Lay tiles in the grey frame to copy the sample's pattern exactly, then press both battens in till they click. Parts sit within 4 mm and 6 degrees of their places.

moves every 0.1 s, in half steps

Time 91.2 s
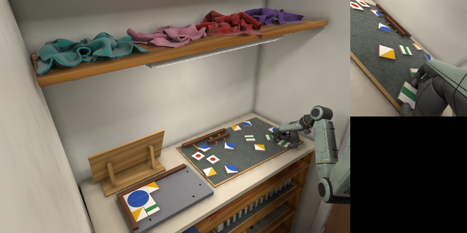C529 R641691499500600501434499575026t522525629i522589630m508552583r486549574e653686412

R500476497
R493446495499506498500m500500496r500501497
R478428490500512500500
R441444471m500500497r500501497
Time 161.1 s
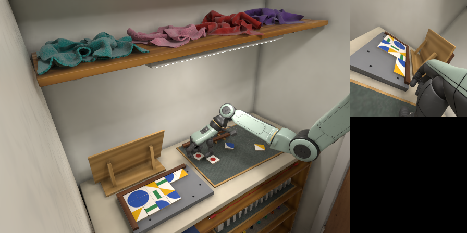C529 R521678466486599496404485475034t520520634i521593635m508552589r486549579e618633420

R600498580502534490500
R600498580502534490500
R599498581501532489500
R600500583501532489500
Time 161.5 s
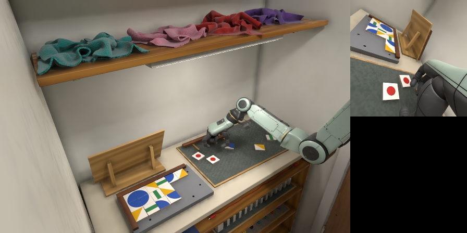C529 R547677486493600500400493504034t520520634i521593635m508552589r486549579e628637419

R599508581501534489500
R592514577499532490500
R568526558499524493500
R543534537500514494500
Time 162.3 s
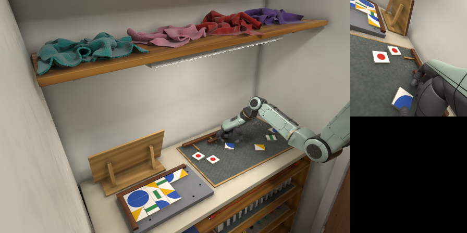C529 R566683501500600500403500526034t520520634i521593635m508552589r486549579e634637421

R502520499
R502540499
R500538500
R500524500
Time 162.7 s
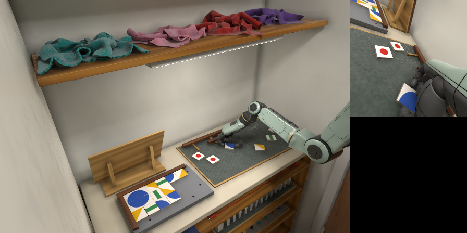C529 R566690501500600500403500526034t521519634i521593635m508552589r486549579e634637420

R500512500
hold
R500510500499500498500
hold
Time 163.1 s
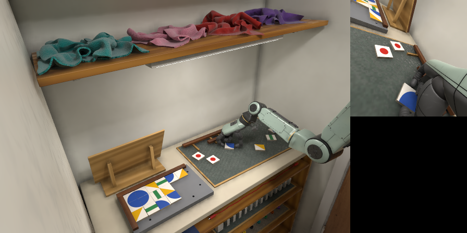C529 R566690501500600500403500526034t521519634i521593635m508552589r486549579e634637420

Rt500502497i500498497
R502512499t501505495i501495495
R502516499t502509495i502491496
R500514500t501510497i501490498
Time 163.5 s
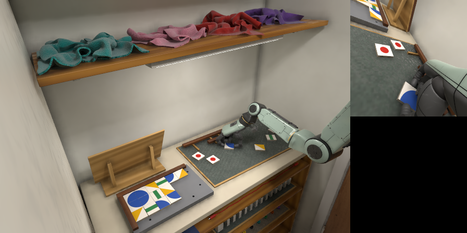C529 R566692501500600500403500526027t522524629i522589630m508552589r486549579e634637420

R500514497t500500502i500498501
Rt499501502i500497500m500500497r500500497
Rt500504501i501495499m500500496r500500496
R503514497
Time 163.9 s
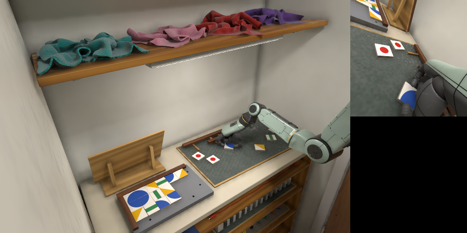C529 R566692501500600501403500526027t522525630i522589630m508552586r486549576e634637420

Rt500507497i501492498m500500496r500500497
R503508497m500500496r500500497
R503502497
R503488497m500500496r500501497
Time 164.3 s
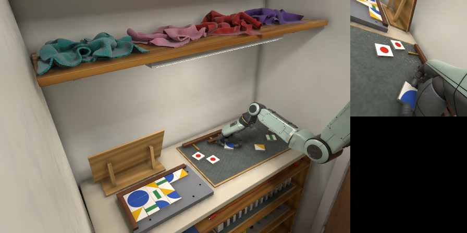C529 R566691501500600500403500526026t521525629i522588630m508552582r487549573e634638420

R500472497
R495446494500502500500m500500496r500501497
R486430483501504502500
R459444456501512504500m500501497r500501497
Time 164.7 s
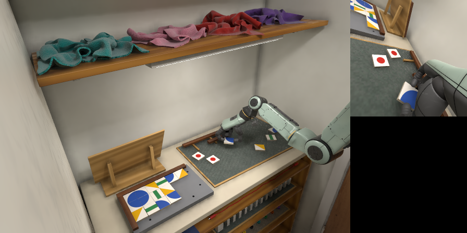C529 R564679498499600501404499529027t521525629i522588630m508553578r486550570e634638419

R430468428501522504500
R419486414502526506500
R416496411504526507500t501506499r500501499
R416500411504528507500
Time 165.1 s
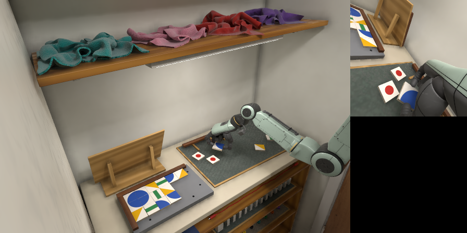C529 R545677479496600504412494547027t522525629i522588630m508554576r486551568e634641407

R419500412501528507500
R420500413502526509500
R420500416504526507500
R420500416502526506500
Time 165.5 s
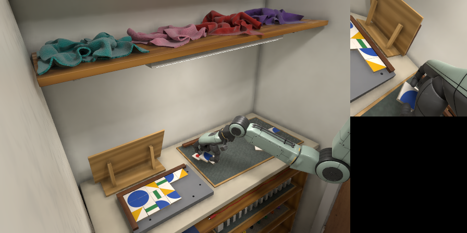C529 R527677461492599507424489564027t522525629i522588630m508554576r486552567e631641400

R420500416505524506500
R420502413505524506500
R419500412504526507500
R419504414504528505500
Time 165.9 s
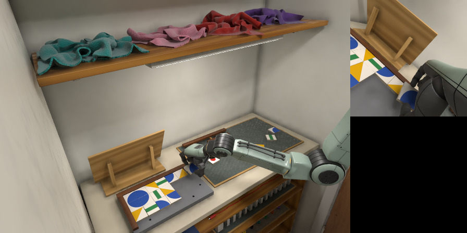C529 R508677442490599513439483577027t522525629i522588630m508554576r486552567e621639396

R420510416504526505500
R438518434504520505500
R461524457503512503500
R482518482501506502500
